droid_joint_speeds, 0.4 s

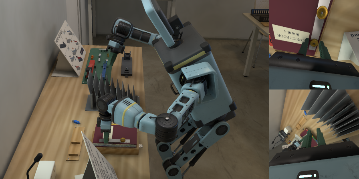R joints 123 42 -64 125 87 -89 -55, 457 -103 1066, 38 33 -86, -56 -66 -50, 18. L joints 105 55 -76 102 -98 94 37, 517 307 861, 0 0 -100, 16 99 0, 34. Torso joints 369. Base. Camera 633 1624 1916, -16 -85 -51, -99 16 4

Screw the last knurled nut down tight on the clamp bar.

[0.00, 0.00, 0.00, 0.00, 0.00, 0.00, 0.00, 0.84, -0.10, -0.02, 0.13, -0.01, -0.04, 0.07, 2.05, 0.69, 0.000, 0.000, 0.000, 0.000]
